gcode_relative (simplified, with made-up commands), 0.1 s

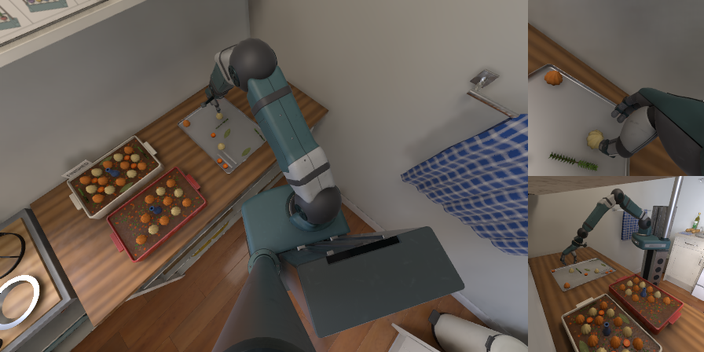R 688 231 84, 0 2 -100, 95 30 1, 46, tips 15 16 124, 22 77 125, 4 78 125. Base. Camera -5 159 790, 35 -9 -93, -25 -97 0

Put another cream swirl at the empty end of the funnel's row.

G91 G1 X0.6 Y-0.2 Z-1.7
